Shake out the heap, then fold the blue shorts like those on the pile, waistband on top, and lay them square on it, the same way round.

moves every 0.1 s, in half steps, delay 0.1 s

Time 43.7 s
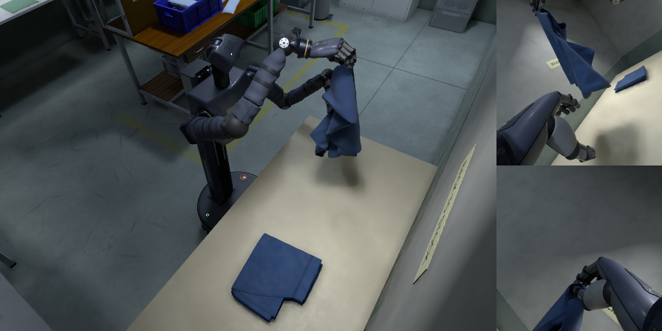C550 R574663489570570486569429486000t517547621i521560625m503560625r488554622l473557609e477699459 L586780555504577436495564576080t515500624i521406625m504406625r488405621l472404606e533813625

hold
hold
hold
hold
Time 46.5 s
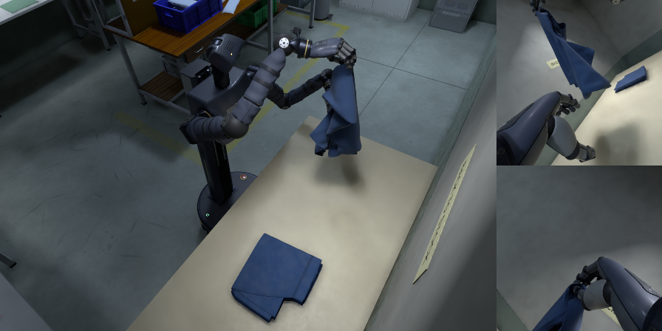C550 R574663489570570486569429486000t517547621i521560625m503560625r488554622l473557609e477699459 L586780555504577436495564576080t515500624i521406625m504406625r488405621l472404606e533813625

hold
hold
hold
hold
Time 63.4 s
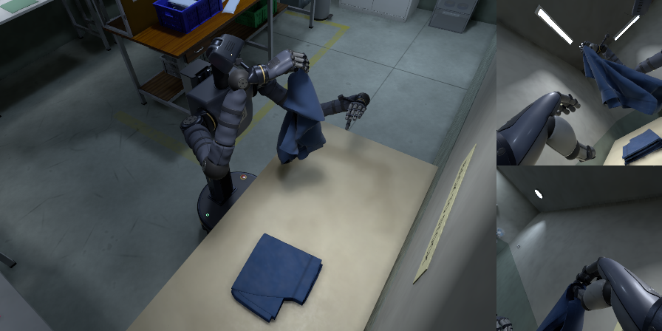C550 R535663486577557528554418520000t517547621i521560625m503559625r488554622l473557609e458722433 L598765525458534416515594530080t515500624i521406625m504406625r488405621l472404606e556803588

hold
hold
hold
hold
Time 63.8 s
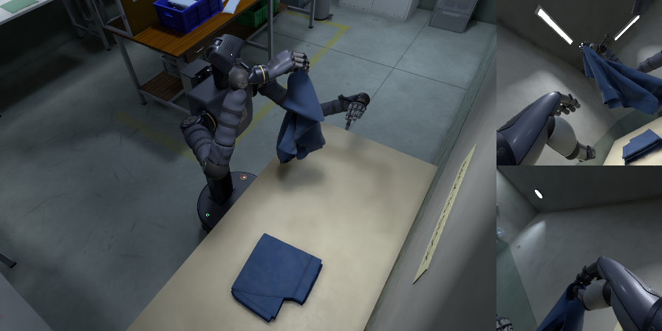C550 R535663486577557528554418520000t517547621i521560625m503559625r488554622l473557609e458722433 L598765525458534416515594530080t515500624i521406625m504406625r488405621l472404606e556803588

hold
hold
hold
R498496500 L498500500507504513500i500501500r500501500l500500501
R500492500 L496500500512508525500t500499500r500502500l500501501
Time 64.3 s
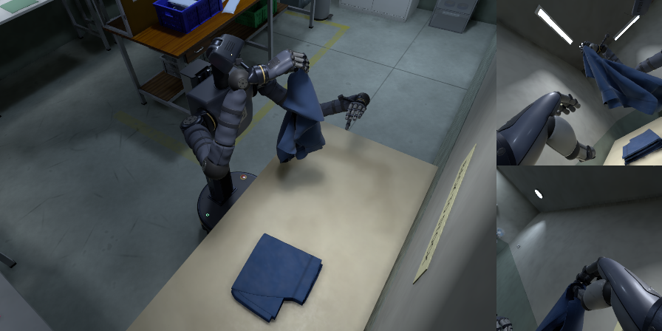C550 R535663486577557528554418520000t517547621i521560625m503559625r488554622l473557609e458722433 L598765525458534416515594530080t515500624i521406625m504406625r488405621l472404606e556803588

R500490502 L496500500514510529500t500495500i500503500m500502500
R498490502 L494500500516510529500t500499500i500501500
R498490500 L492500499516510529500t500496500i500503500m500502500
R498488500 L492500501514510527500t500501500i500501500r500501500l500501500
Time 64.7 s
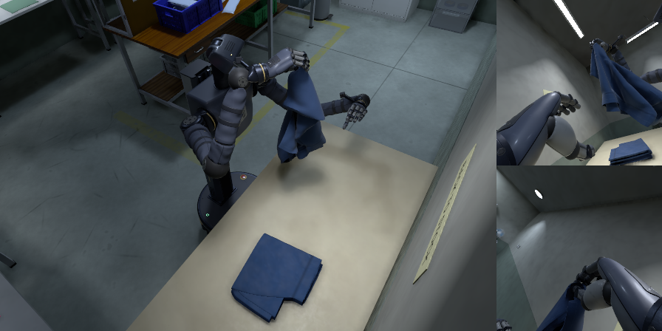C550 R535661486577557528554418520000t517547621i521560625m503559625r488554622l473557609e458721433 L596765525445532423498592540075t515498624i521408625m504407625r488406621l472405607e556803589

R498486500 L492500501514510527500
R500486502 L490500499516510529500t500501500m500501500r500502500l500501500
R500486502 L488500499516508529500l501502501
R498486500 L488502499514508529500i500501500l500501501
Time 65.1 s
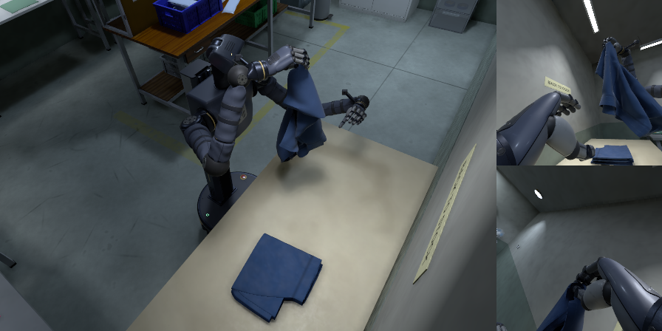C550 R534659486577557528554418520000t517547621i521560625m503560625r488554622l473557609e459719434 L594765525434528430484586549075t515498625i521409625m504408625r488407621l472407607e555804591

R498484500 L488502499514510529500t500495500i500503500m500501500
R498482500 L486502499514510527500t500501500i500501500r500501500
R498482502 L486502501514510527500t500496500i500503500m500502500
R498484502 L486502501514510529500t500499500i501500500m500501500r500501500l500501500
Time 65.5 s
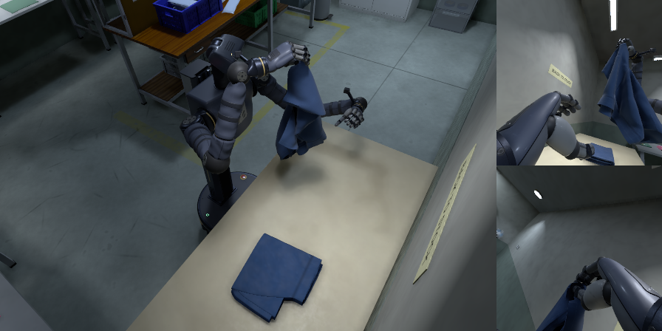C550 R535655486577557528554418520000t517547621i521560625m503559625r488554622l473557609e459717435 L591765525423518439469573561071t515496625i521411625m504409625r488409621l472408608e553806592

R500482502 L486500501516510529500t500499500m500501500
R500482500 L484502499516510529500i501500500r500501500l500501500
R498482500 L484504499514510527500i499500500m500501500
R498482500 L486502501514510527500i499501500r500502500
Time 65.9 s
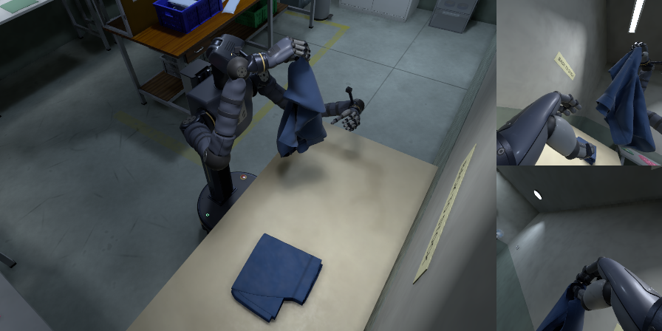C550 R535652486577557528554418520000t517547621i521560625m503559625r488554622l473557609e460714437 L587765525416507447459556572069t515495625i522411625m504410625r488410621l472409608e551808595

R498480500 L484502501514510529500t500495500i500503500m500501500
R498480500 L482502499514510529500t500499500i500501500m500502500l500501501
R500480500 L484502499516510529500t500497500i500503500
R500482502 L484502501516510527500t500501500i500501500m499500500r499501500
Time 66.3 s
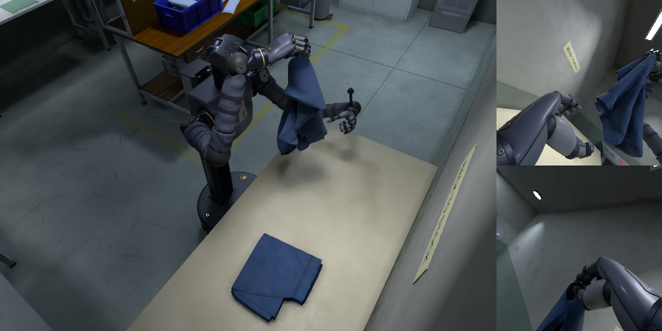C550 R535648486577557528554418520000t517547621i521560625m503559625r488554622l473557609e460711439 L584766525412493453454539580065t515493625i521413625m504412625r488411621l472409608e549810598

R498482502 L484504501514510527500i500500501m500501500
R498482500 L484504499514510529500i500499500r500501500l500501500
R498482500 L482502497514510529500r500501500e490504521
R498482500 L478502494514512529500i500498500
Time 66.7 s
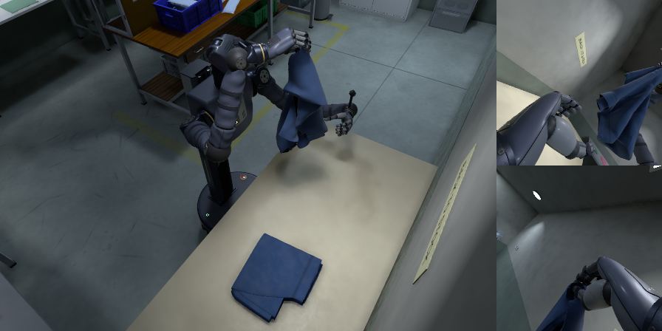C550 R535645486577557528554418520000t517547621i521560625m503559625r488554622l473557609e461708441 L581766526411480458454522586065t515493625i521413626m504413625r487412621l472410609e546812601

R498482502 L476504494516512527500t500495500i500501500m500502500
R500482502 L475504492516512527500t500499500m500501500r500501500l500501500
R500482500 L473502492514512529500t500497500i500503500m500501500
R498484500 L473504492514512529500t500501500i500501500r500501500
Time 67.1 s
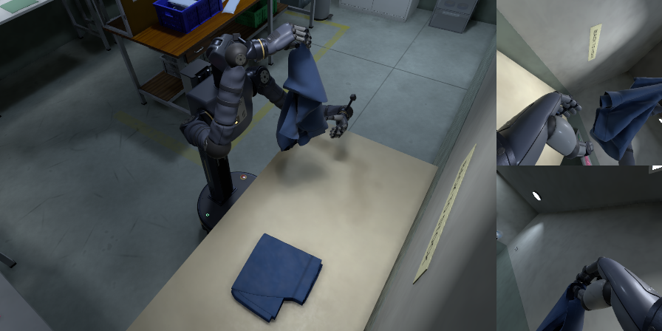C550 R535640486577557528554418520000t517547621i521560625m503559625r488554622l473557609e461705443 L575766524414464463461499592062t515491625i521414625m504414625r487413621l472412609e544813605

R498484500 L471504492514514527500
R498484500 L471504492514514527500t500500499r500501500
R498486500 L471504492516512529500m500501500
R500486502 L471504490516512529500t500499500l500501500
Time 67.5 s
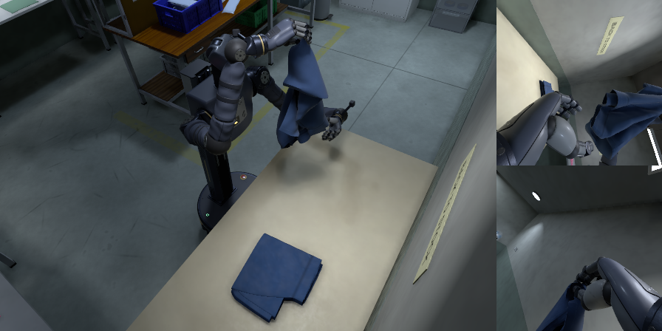C550 R535637486577557528554418520000t517547621i521560625m503559625r488554622l473557609e461702445 L569766522421449467472482594062t515491624i521415625m504414625r487414621l472412609e541814608

R498486502 L469502489514512527500t500500501
R498488500 L469502491514512527500i500501500m500501500r500501500
R498488500 L469504489516512527500
R500490500 L471504490516512527500
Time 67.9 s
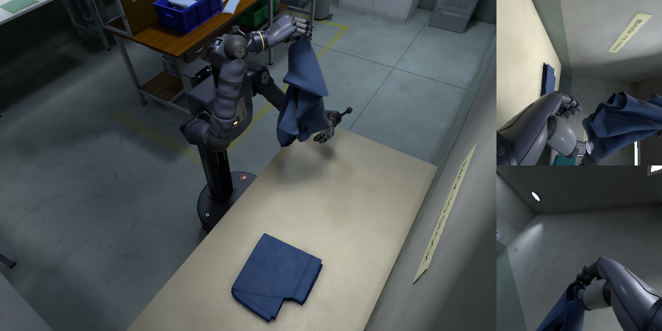C550 R535635486577557528554418520000t517547621i521560625m503559625r488554622l473557609e462700446 L563766520431436467487466593061t515491625i521415625m504415625r487414621l472413609e537816612

R500490502 L471504492514514529500t500496500i500502500m500501500
R498492502 L471502492514514529500t500499499i500501500r500501500l500501500
L471502492514512527500t500497500i500503500m500502500
L473502492514512527500t500501500i501500500m500501500
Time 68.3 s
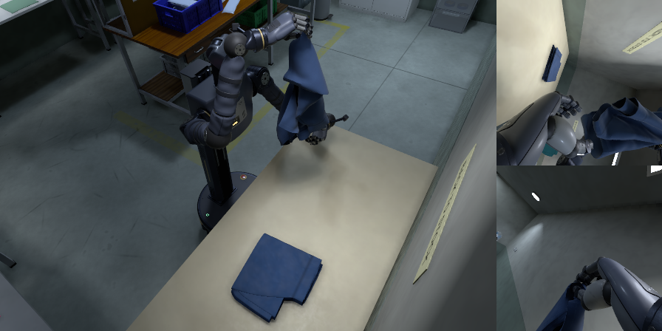C550 R535633486577557528554418520000t517547621i521560625m503559625r488554622l473557609e462699448 L558767518441427466503456590058t515489625i521417625m504416625r487415621l472413609e535816615

L475502492516512529500i501500500
L476502494516512529500i500499500r500501500
R500498500 L478502496514512527500
L480502496514514527500i499500500r500501500l500501500
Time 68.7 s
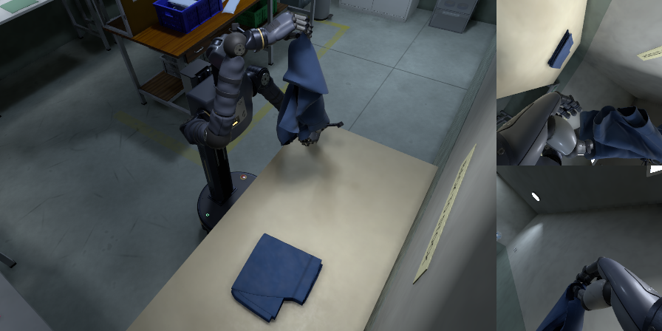C550 R534633486577557528554418520000t517547621i521560625m503559625r488554622l473557609e462699447 L552767516457418461524448582057t515489625i522417625m504417625r487416621l472414609e533816619

L480502496516514527500t500499500
L484500497514512525500
L492500497507506517500
hold
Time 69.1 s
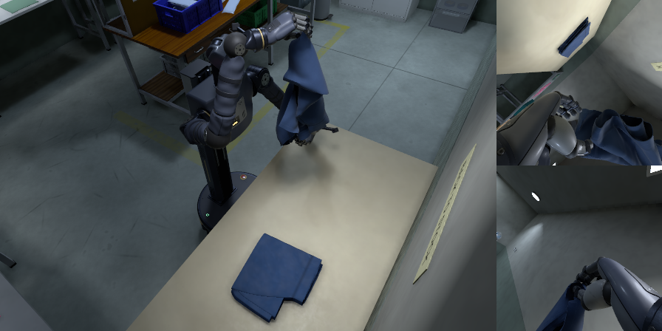C550 R535633486577557528554418520000t517547621i521560625m503559625r488554622l473557609e462699448 L548767515470415456543447573057t515489625i521417625m504417625r487417621l472415609e533815622

L500500500
hold
hold
hold
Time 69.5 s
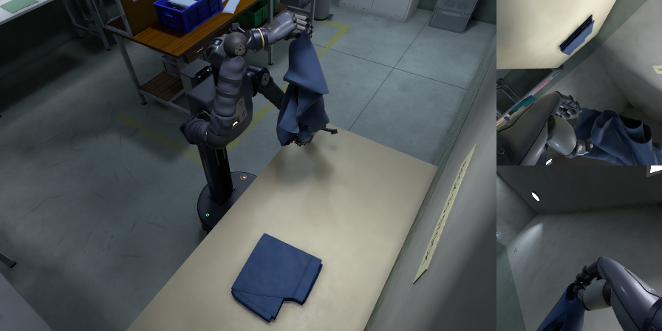C550 R535633486577557528554418520000t517547621i521560625m503559625r488554622l473557609e462699448 L548767514472415455545447572056t515489625i521417625m504417625r487417621l472415609e533815622

hold
L500496496502510498500t500501500l500499500
L501492492502518498500i500499500m500499500r500499500
L501488488502520498500l500499500
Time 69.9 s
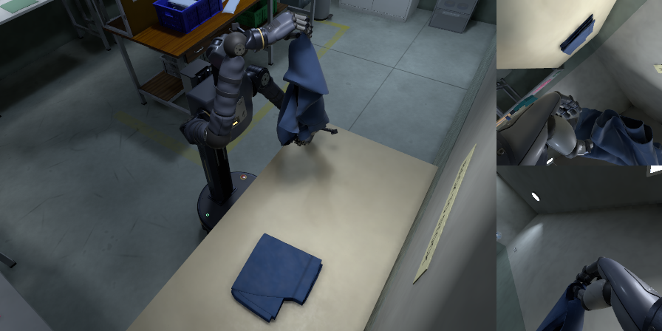C550 R534633486577557528553418520000t517547621i521560625m503559625r488554622l473557609e462699448 L548767514470415456546447571056t515489625i521417625m504417625r487417621l472415609e534814621

L499488486502522498500t500502500l500499500
L499486486502522498500r500499500
L499484484502520498500i500499500m500499500r500499500l501499500
L498482482502520498500
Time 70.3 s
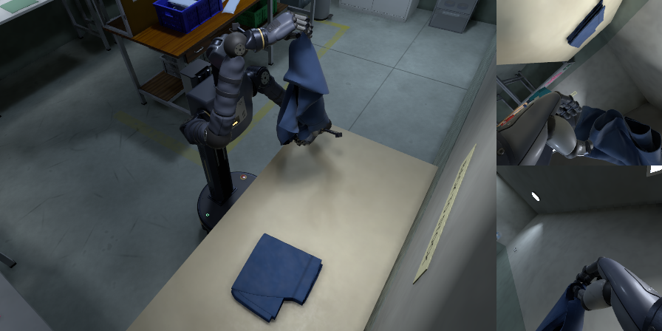C550 R535633486577557528554418520000t517547621i521560625m503559625r488554622l473557609e462699448 L548764511463416460557445562059t515490625i521416625m504416625r487416621l472414609e542812615

L498482482502520498500t500501500i500499500m500498500r500499500l500499500
L497484484502520496500m500499500r500499500l500499500
L497484486502518496500
L493480487502512498500
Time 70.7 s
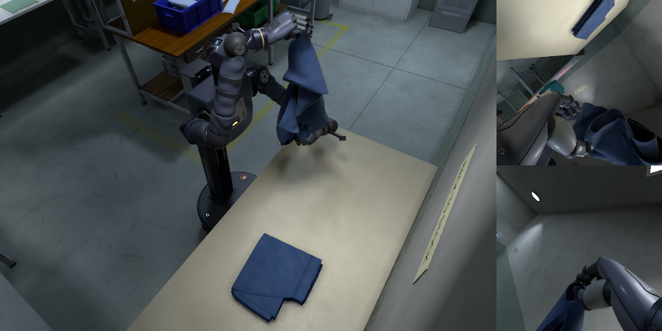C550 R535633486577557528554418520000t517547621i521560625m503559625r488554622l473557609e462699448 L547761508455418465564443551061t515491625i521415625m504415625r487415621l472412609e548809606

L487478489
L483476489
L483474489
L483474491
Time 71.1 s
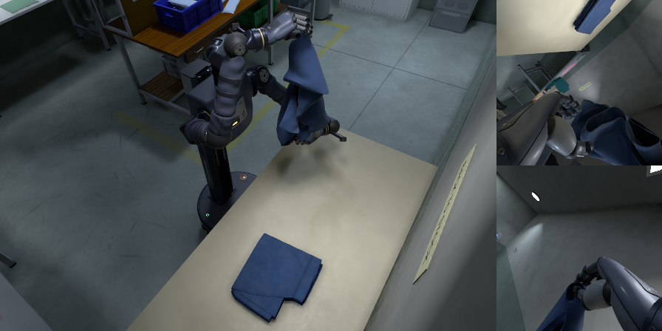C550 R535633486577557528554418520000t517547621i521560625m503559625r488554622l473557609e462699448 L545756505453418467567442547061t515491625i521415625m504415625r487415621l472412609e551807602

L485474491
L485476491
L485478493
L486482495
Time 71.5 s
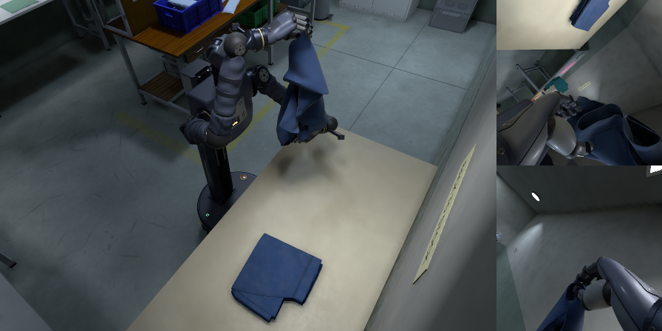C550 R535633486577557528554418520000t517547621i521560625m503559625r488554622l473557609e462699448 L542751503453418467566442547061t515491625i521415625m504415625r487415621l472412609e552806600

L490486495
hold
hold
L500498500
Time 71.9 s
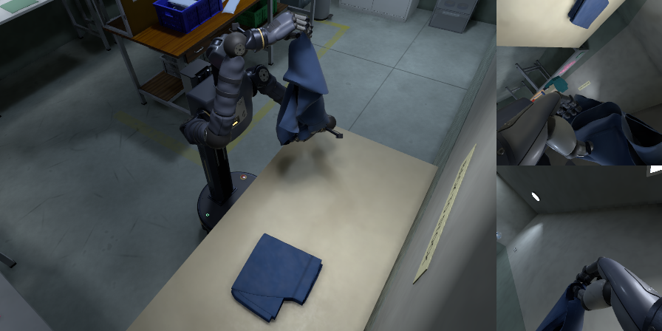C550 R535633486577557528554418520000t517547621i521560625m503559625r488554622l473557609e462699448 L539748502453418467566442547061t515491625i521415625m504415625r487415621l472412609e553806599

hold
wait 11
Lt500497500i500503500m500504500r500503500l500504500
Lt500495500m500502500
Lt500500499i500501500r500501500l500501500
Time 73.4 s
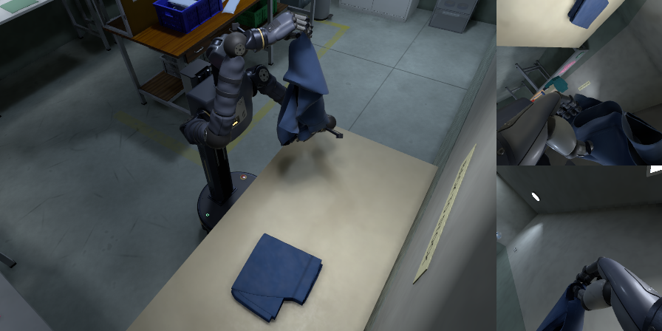C550 R535633486577557528554418520000t517547621i521560625m503559625r488554622l473557609e462699448 L539748502453418467566442547058t515490625i521417625m504417625r487416621l473415609e553806599

Lt500496500i500503500m500502500r500501500l500501500
Lt501488499i500508500m500505500r500505500l500504500
Lt500496500i500504500
Lt500492499i500505499
Lt499503500i500499500l500501500
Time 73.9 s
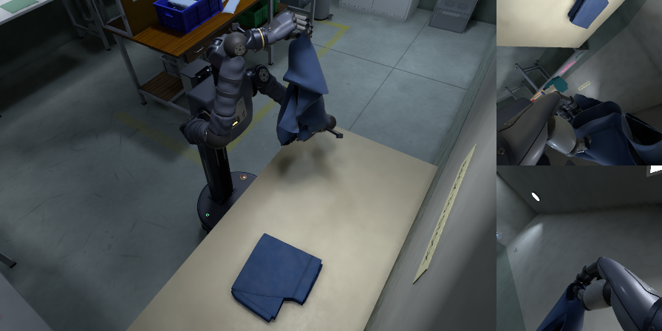C550 R535633486577557528554418520000t517547621i521560625m503559625r488554622l473557609e462699448 L539748502453418467566442547044t516481624i521423626m504421625r487421621l473419609e553806599

Lt499499500i500503500m500504500r500504500l500504500
Lt500498500m500502500
Lt500501500i500501500r500501500l500501500
Lt500497500i500502500m500501500r500501500l500501500
Lt500501500i500501500r500503500l500502500
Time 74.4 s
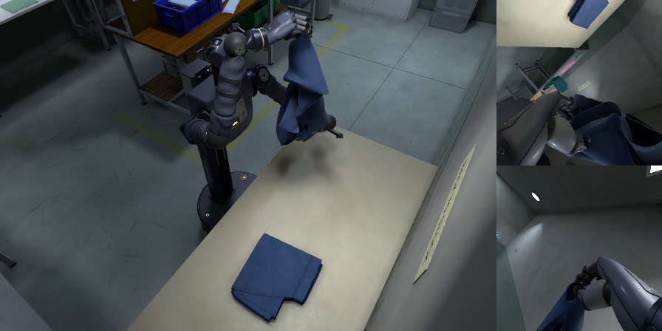C550 R535633486577557528554418520000t517547621i521560625m503559625r488554622l473557609e462699448 L539748502453418467566442547040t515480624i521426625m504424625r487425621l472423609e553806599

Lt500496500i500504500m500505500r500505500l500505500
Lm500505500
Lt501491498i500504499m500502499r500504500l500505500
Lt500501500i500501500m500501500r500501500l500501500
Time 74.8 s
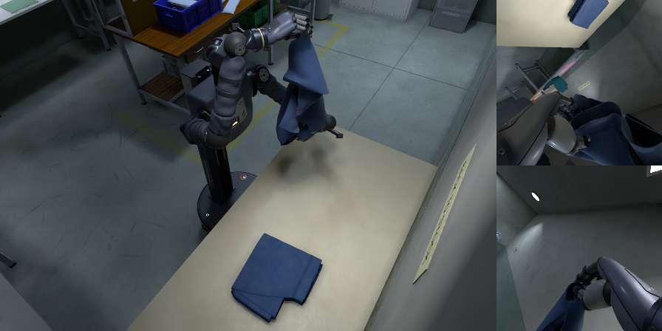C550 R535633486577557528554418520000t517547621i521560625m503559625r488554622l473557609e462699448 L539748502453418467566442547034t515478624i521429625m504428625r487429621l472427609e553806599

Lt500499500i500501500m500501500r500505500l500505500
Lt500494500i500504500m500503500
Lt501486497i500508498m500505499
Lt502481494i500511497m500506498r500503500l500502500
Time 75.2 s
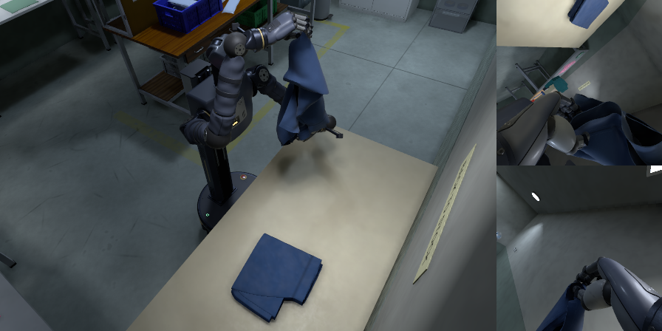C550 R535633486577557528554418520000t517547621i521560625m503559625r488554622l473557609e462699448 L539748502453418467566442547028t515474624i520432625m504430625r487433621l472432609e553806599

Lt502479493i500512497m500508498r500503500l500503500
Lt502482493i500510497m500507498r500503500l500503500
Lt501486495i500509498m500506499r500503500l500504500
Lt501486494i500511497m500505499r500504500l500504500
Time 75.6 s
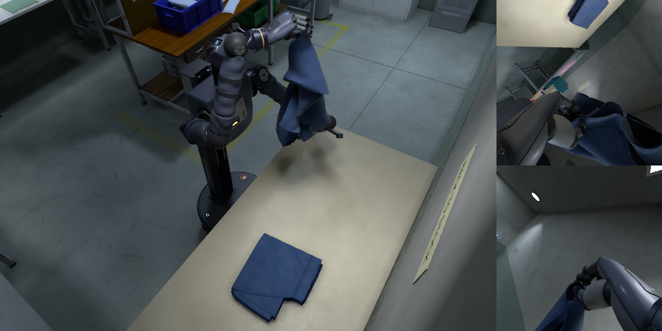C550 R535633486577557528554418520000t517547621i521560625m503559625r488554622l473557609e462699448 L539748502453418467566442547001t517456619i521441623m504439623r488437621l472435609e553806599

Lt501486493i499513496m500506499r500504500l500504500
Lt501484493i499514496m500507499r500504500l501504500
Lt501483492i499515495r500503500
Lm500507498r500503500l500503500
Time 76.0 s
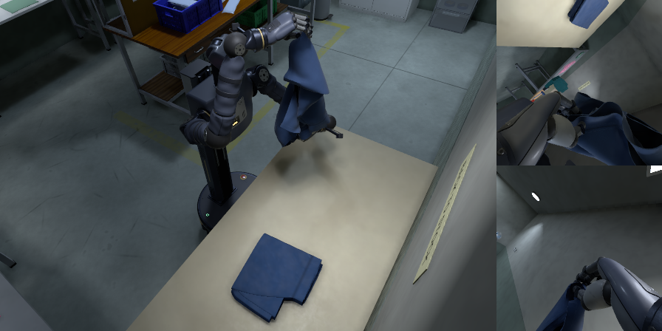C550 R535633486577557528554418520000t517547621i521560625m503559625r488554622l473557609e462699448 L539748502453418467566442547000t517456620i521441624m504441624r488442622l472440609e553806599

Lt502481491i499516494m500507498r500503500l500503500
hold
Lt502480490m501507497r500502500l500502500
Lt502479490i500518493m501508497r500502500
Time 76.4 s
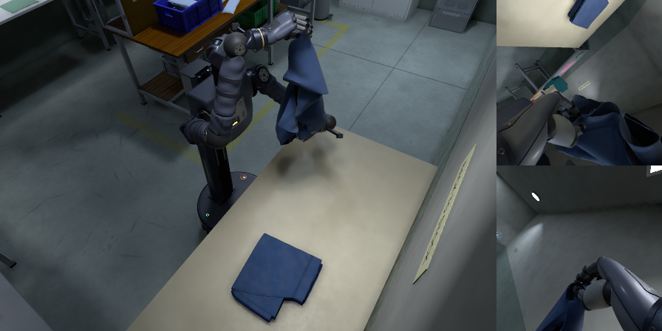C550 R535633486577557528554418520000t517547621i521560625m503559625r488554622l473557609e462699448 L539748502453418467566442547000t517456621i520441625m504443624r487445622l472444609e553806599

Ll500501500
hold
Lt502478489r500501500l500501500
Lm500509496
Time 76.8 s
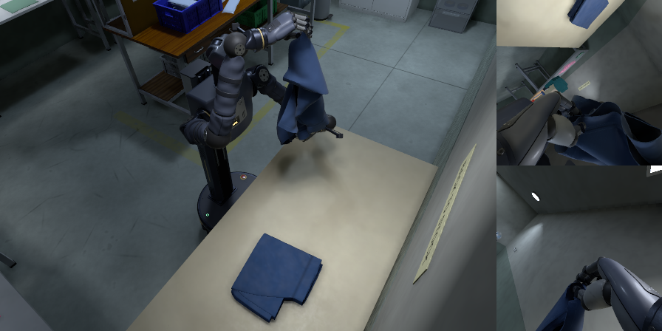C550 R535633486577557528554418520000t517547621i521560625m503559625r488554622l473557609e462699448 L539748502453418467566442547000t517456621i520441625m504443625r487447622l472445609e553806599

Li500519493r500501500
hold
Lr500501500l500501500
hold
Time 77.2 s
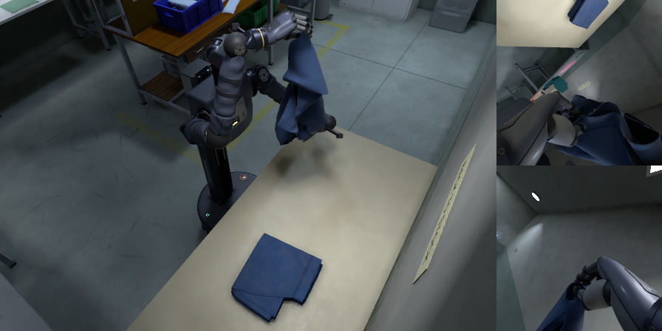C550 R535633486577557528554418520000t517547621i521560625m503559625r488554622l473557609e462699448 L539748502453418467566442547000t516456621i519442626m503444625r487448622l472446609e553806599

Li501519492r500501500
Lt503477488
hold
Lm501509496
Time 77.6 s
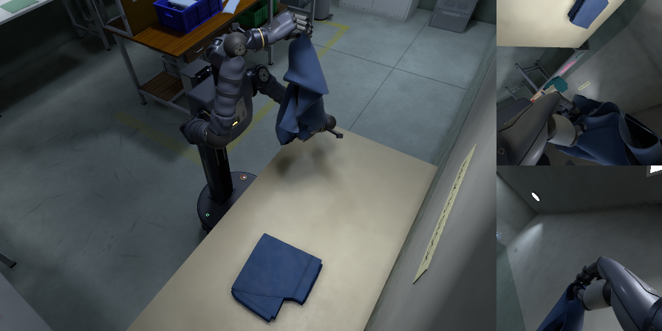C550 R535633486577557528554418520000t517547621i521560625m503559625r488554622l473557609e462699448 L539748502453418467566442547000t518457621i522442626m503443625r487449622l472447609e553806599

hold
hold
hold
hold
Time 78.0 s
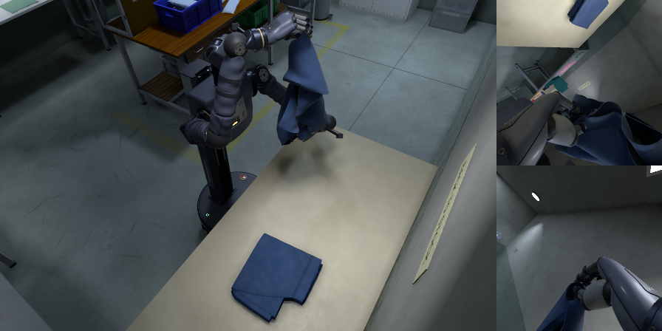C550 R535633486577557528554418520000t517547621i521560625m503559625r488554622l473557609e462699448 L539748502453418467566442547000t518457622i523442626m504443625r487449622l472447609e553806599

hold
hold
hold
hold
